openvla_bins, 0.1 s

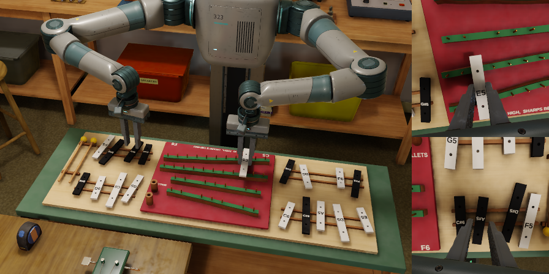R -255 20 1589, -1 77 64, -94 -22 25, 30. L 130 76 1507, -1 77 64, -98 -12 13, 21. Base. Camera 1909, 1 -77 -64

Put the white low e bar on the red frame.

128 131 131 128 128 128 61 128 130 129 128 128 128 0 128 128 128
